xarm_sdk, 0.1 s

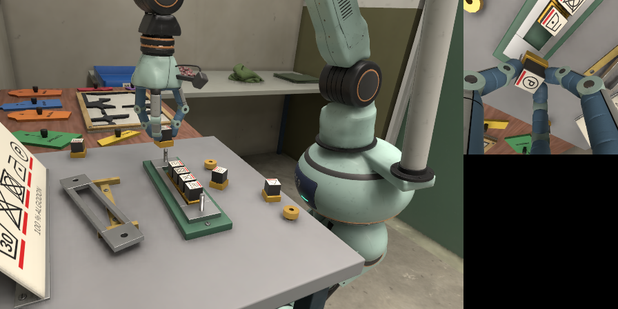R 457 159 102, 1 0 -100, 90 44 0, 20, tips 0 -31 149, 10 6 147, -10 5 147. Base. Camera 443 774 323, -20 -90 -39, -98 19 8
arm.set_servo_cartesian([457.1, 159.3, 102.0, 179.8, 0.3, 116.0])
arm.set_gripper_position(122)
arm.move_thumb(0.0, -31.3, 148.9)
arm.move_index(10.1, 5.5, 146.7)
arm.move_middle(-10.4, 5.4, 147.3)
base.move(0.0, 0.0, 0.0)

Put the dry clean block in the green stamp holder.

arm.set_servo_cartesian([443.5, 173.3, 92.0, 180.1, -0.1, 107.5])
arm.set_gripper_position(32)
arm.move_thumb(0.0, -25.4, 147.3)
arm.move_index(9.8, 1.5, 145.7)
arm.move_middle(-10.1, 1.3, 146.4)
base.move(-0.1, -0.2, 0.0)
